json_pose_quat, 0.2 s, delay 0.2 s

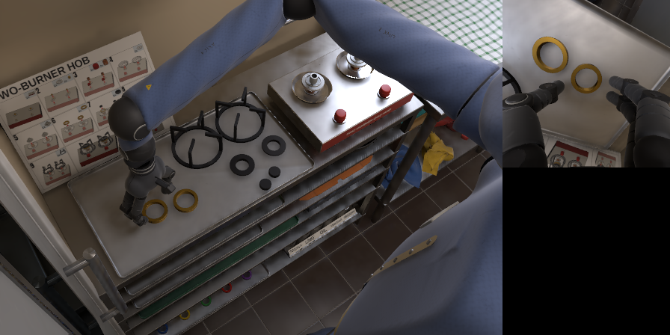R 721 165 61, 0 0 -100, -15 99 0, 77, tips 0 -51 177, 15 49 178, -15 49 178. Base. Camera 143 457 1229, 34 -40 -85, -71 -70 4
{"arm": {"position": [0.721, 0.165, 0.061], "rotation": [0.001, -0.074, 0.997, 0.001], "gripper": 0.077, "thumb": [0.000, -0.051, 0.177], "index": [0.015, 0.049, 0.178], "middle": [-0.015, 0.049, 0.178]}, "base": [0.000, 0.000, 0.000]}

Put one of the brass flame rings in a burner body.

{"arm": {"position": [0.720, 0.164, 0.060], "rotation": [0.001, -0.075, 0.997, 0.001], "gripper": 0.078, "index": [0.015, 0.050, 0.178]}}
